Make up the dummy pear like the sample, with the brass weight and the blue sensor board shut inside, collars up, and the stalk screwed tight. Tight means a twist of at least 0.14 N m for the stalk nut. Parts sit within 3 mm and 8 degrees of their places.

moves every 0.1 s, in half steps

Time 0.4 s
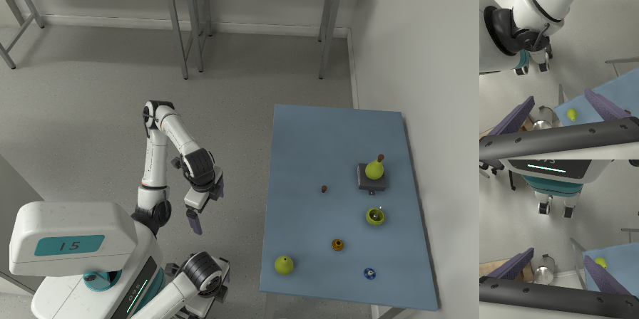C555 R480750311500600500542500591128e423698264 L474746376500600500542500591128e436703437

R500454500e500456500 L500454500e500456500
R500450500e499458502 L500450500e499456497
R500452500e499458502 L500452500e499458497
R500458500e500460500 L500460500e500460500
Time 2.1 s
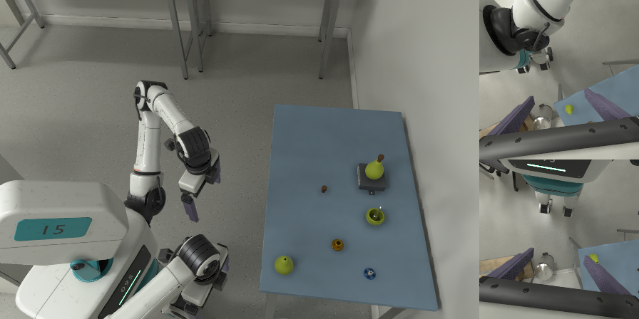C555 R481733313500600500541500591128e425679265 L473729378500600500540500591128e434684439

B500500530
B500500536
R499500502 L499500502 B500500542
B500500547
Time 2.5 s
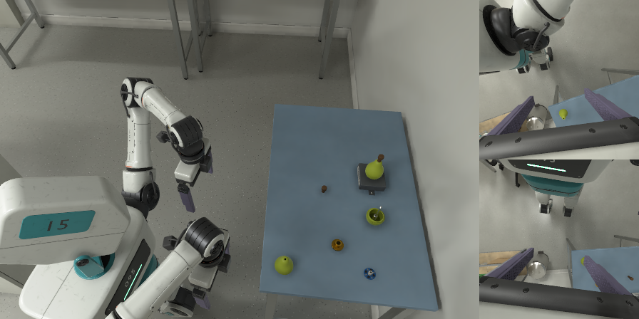C555 R483733323500600500530500595128e433679269 L467729387500600500530500596128e422684443

B500500553
B500500558
B500500563
B500500567
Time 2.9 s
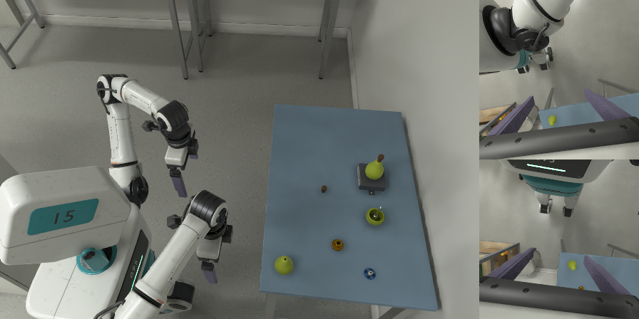C555 R483733340500600500513500599128e444679277 L457729400500600500512500599128e403684447

B500500571
B500500574
B500500577
R499500502 B500500580
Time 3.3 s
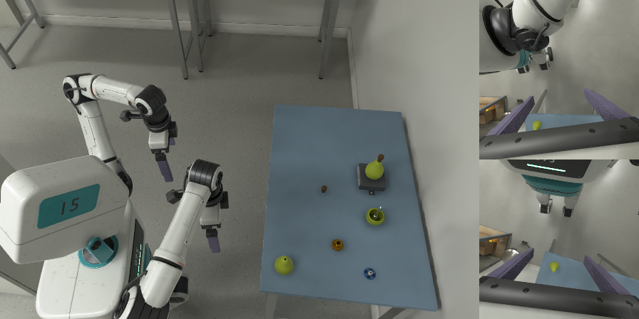C555 R480733361500600500490500599128e455679291 L440729413500600500490500599128e377684447

B500500582
B500500583
L498500499 B500500583
B500500583
